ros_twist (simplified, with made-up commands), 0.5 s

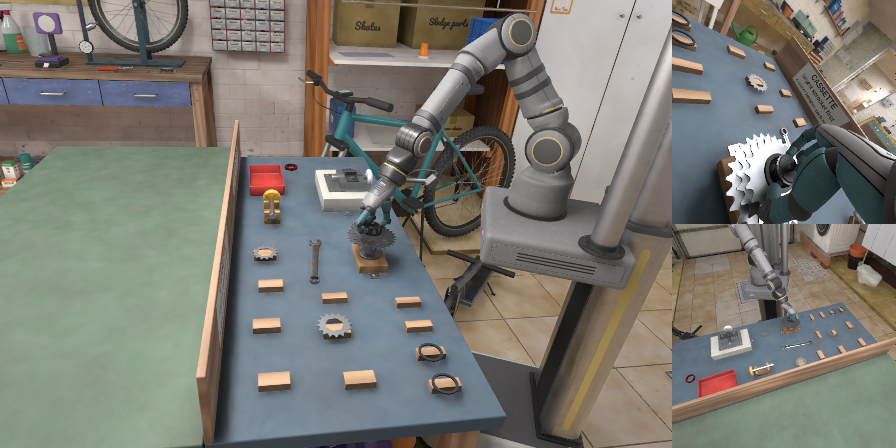R 417 245 881, 0 0 -100, 61 79 0, 23, tips 13 15 91, 14 64 92, 6 37 53. Base. Camera 278 1112 1377, 22 -85 -48, -96 -28 6

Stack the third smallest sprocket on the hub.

twist: {linear: {x: 0.012, y: -0.091, z: 0.051}, angular: {x: 0.00, y: -0.01, z: -0.17}}
gripper: {position: 0.027}
thumb: {thumb_x: 0.000, thumb_y: -0.005, thumb_z: 0.000}
index: {index_x: -0.001, index_y: 0.005, index_z: 0.000}
middle: {middle_x: 0.000, middle_y: -0.002, middle_z: 0.013}
cmd_vel: {linear: {x: 0.000, y: 0.000}, angular: {z: 0.000}}
